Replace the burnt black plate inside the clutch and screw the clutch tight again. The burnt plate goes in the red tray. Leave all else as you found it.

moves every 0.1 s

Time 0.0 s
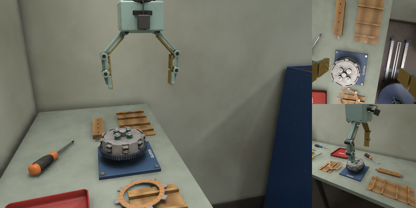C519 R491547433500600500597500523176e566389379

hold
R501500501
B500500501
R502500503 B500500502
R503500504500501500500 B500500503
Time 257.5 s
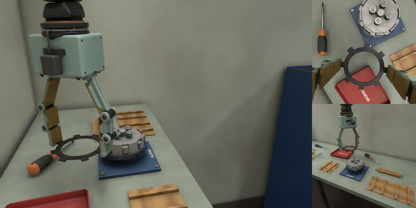C519 R457566374501600501593500462127e535395354

R486502449499509501500
R487508449498509500500
R487516450498510500500
R487527454499509501500
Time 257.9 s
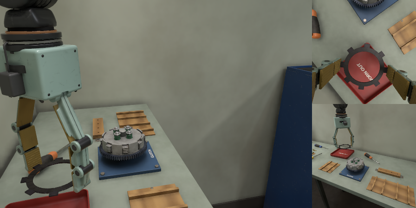C519 R451571352501600501586500449127e530398341

R489531460499507501500
R492527472499505501500
R495517483498503501500
R498508493
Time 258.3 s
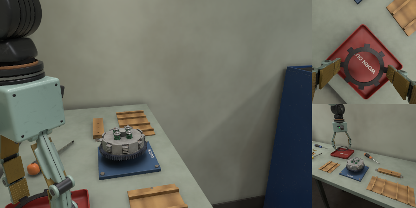C519 R448581341501600501582500443127e523405333

hold
hold
hold
R501503500
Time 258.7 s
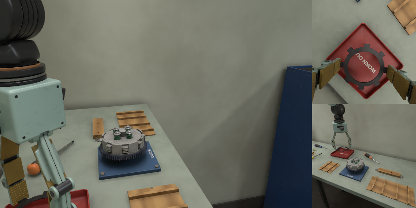C519 R448581341500600500582500443127e523405334

R501507500
R501514501
R501519501
R501522500
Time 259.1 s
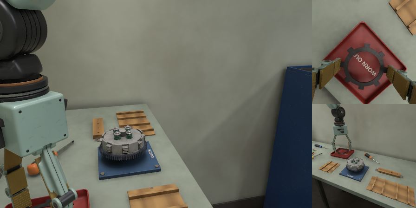C519 R449588341500600500582499443127e520408334

R501521500
R501515500
R500509500
R500503500
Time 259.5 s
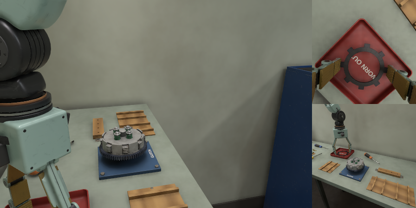C519 R449593341500600500582500443127e517412335

hold
hold
hold
R500500500500501500510
R500500500500500500508
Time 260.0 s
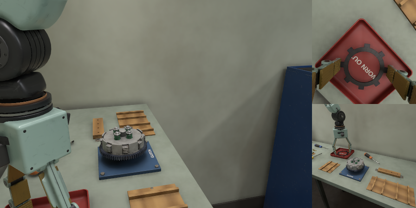C519 R449593341500600500582500443131e517412335

R500500500500500500500
hold
hold
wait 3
R500495500
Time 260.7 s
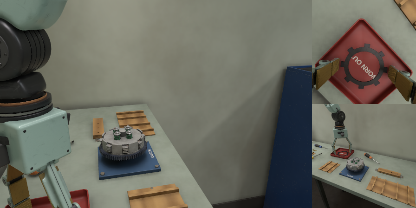C519 R449593341500600500582500443135e517412335

R500488501
R499477504500499500500
R497469508
R492469517500497500500
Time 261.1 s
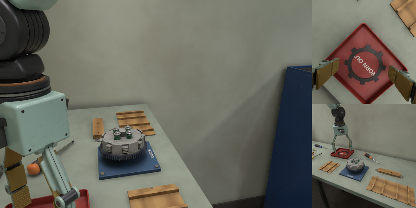C519 R448584343500600500583500444135e521407335

R488474528500495500460
R483486538500494499460
R480493545500493499460
R478500549500492500460
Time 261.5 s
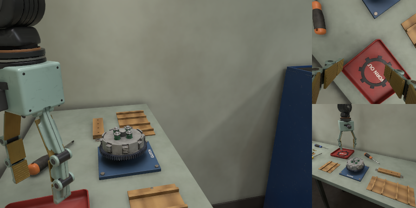C519 R442576358500600500587499451108e522407344

R479501550501492501462
R478501549501492501500
R478501548501492501500
R478502549501492501500
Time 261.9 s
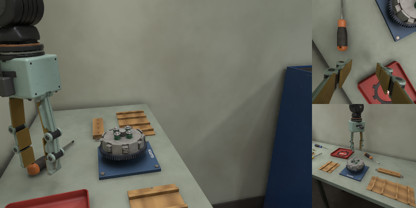C519 R432576379501600499593499463070e519416357

R480501548502492501500
R481501543502493501500
R484501537501494501500
R488501526501496502500
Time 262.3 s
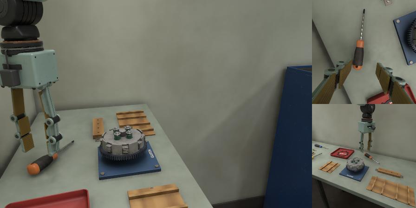C519 R425576397501600499596498473070e516425367

R493501516502498502500
R497500506502499501500
hold
hold
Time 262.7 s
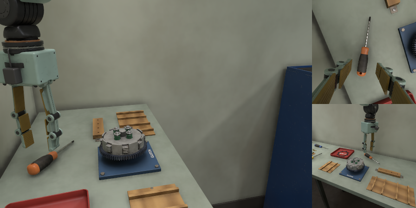C519 R423577402501600500597499475070e515427369

hold
R500503500500500501488
R499508500
R499516500
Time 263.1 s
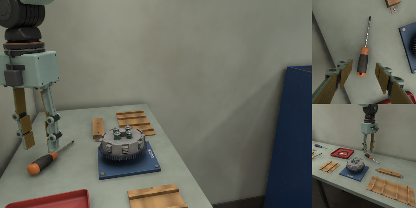C519 R423578402500600500597500475060e515427369

R498523500500501500500
R499527500
R499525500501501500500
R499518500
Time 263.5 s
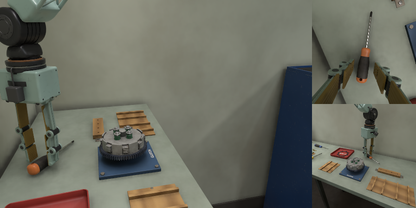C519 R422589402500600500597500474058e512434370

R499511500
R500504501
hold
hold
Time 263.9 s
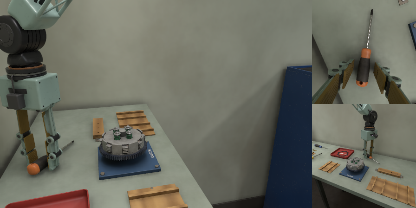C519 R422592402500600500596500474058e511436370

R500500500500501500469
hold
hold
hold
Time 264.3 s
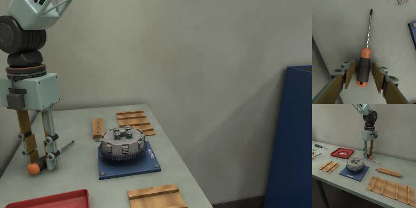C519 R422592402500600500596500473042e511436370

hold
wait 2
R500500500500500500491
hold
hold
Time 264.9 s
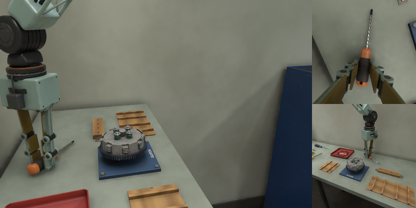C519 R422592402500600500596500473032e511436370

hold
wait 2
R500494500
R500486500
R500473500
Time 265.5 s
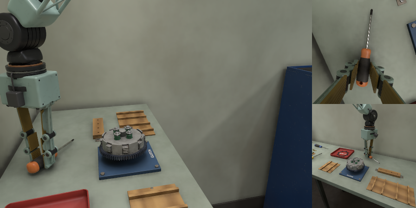C519 R422589402500600500596500473032e511434370

R501462499499500500500
R505453494497502500500
R509449490495506501500
R513448487492510502500
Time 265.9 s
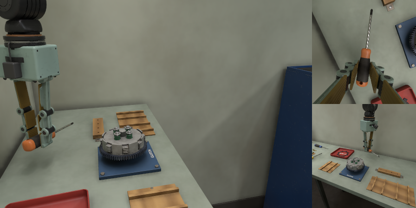C519 R424570400498600498595501469032e519421368

R515449484489513503500
R516451484487515504500
R515455484486516505500
R515465484486516506500
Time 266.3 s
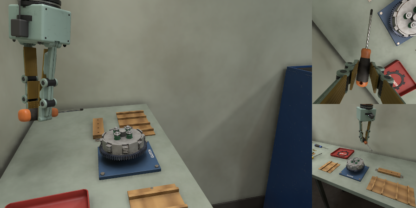C519 R429552394490598486588502452032e533403369

R515477484486517507500
R515488483487517508500
R515495484488516509500
R513501486489515508500
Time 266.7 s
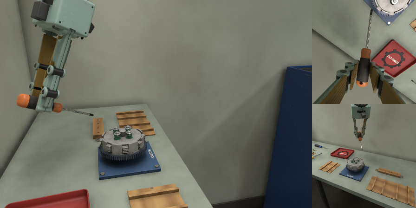C519 R436543385470591472571501429032e545392370

R511503490491513507500
R506511495494510505500
R503519499497506503500
R500528500498503501500
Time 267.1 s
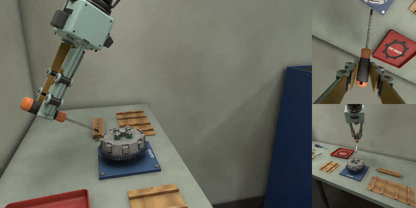C519 R439547383458586470559500419032e548390372

R500530500
R501524500
R501516500
R501506500
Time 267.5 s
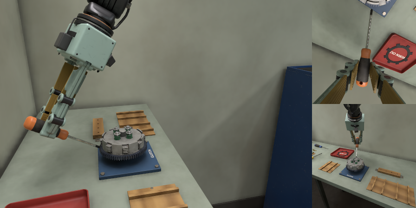C519 R439557383457585469558499419032e543395375

hold
hold
R500500500
R500500500
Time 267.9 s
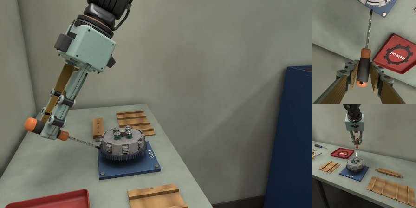C519 R439558383458585470558500418032e543395374

R504496502501499499500
R508491506503500497500
R514484510505500494500
R518480513506500491500
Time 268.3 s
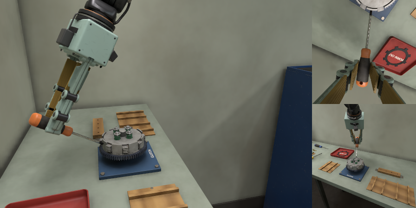C519 R442554385460588472558500419032e546392373

R521478515508500488500
R520479515509500487500
R520481514509500487500
R521483515509500487500
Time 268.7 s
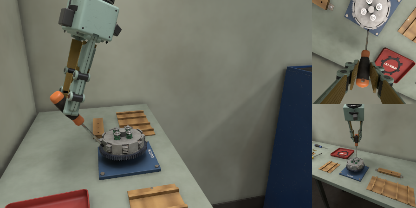C519 R451545391475595482558500419031e551386368

R521485517510500487504
R522488517510500487500
R522492516509500488500
R521494515508500489500
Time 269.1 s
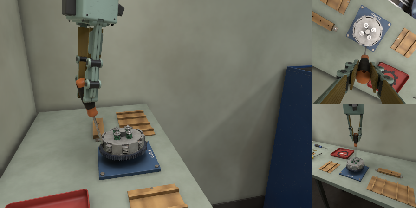C519 R461540398490599493558500419031e553383365

R516496512507500491500
R511498508505500493500
R505500504
hold
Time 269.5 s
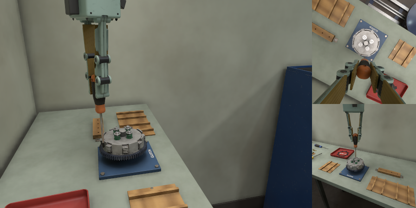C519 R466539401498600499558500419031e553383364

hold
hold
R501488500501500499490
R501476500501499499500
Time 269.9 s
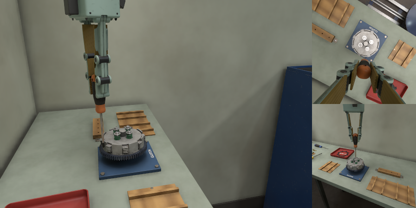C519 R466538402500600500558500419031e553383364

R500469500501497499500
R501474500500494500500
R511485503499488500500
R521494507500483500500
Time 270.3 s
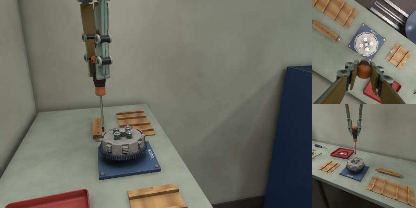C519 R468527402500600500566500425031e558378362

R525500509500481500500
R526500509500481499500
R527500509500481499500
R525501509500480499500
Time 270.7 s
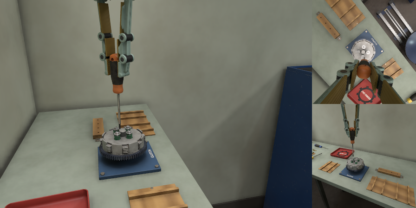C519 R479527406499600500585501447031e566374363

R515500505500473499500
R505500501500465498500
R500501499501461498500
R500501499501460499500
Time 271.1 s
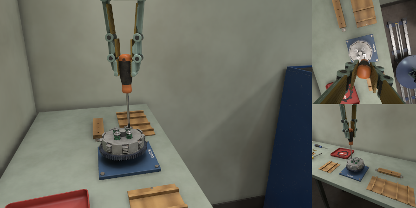C519 R483528407500600500600500494031e567373363

R501500499500461500500
R501500499500461500500
R501500499500461500500
R501500499500461500500
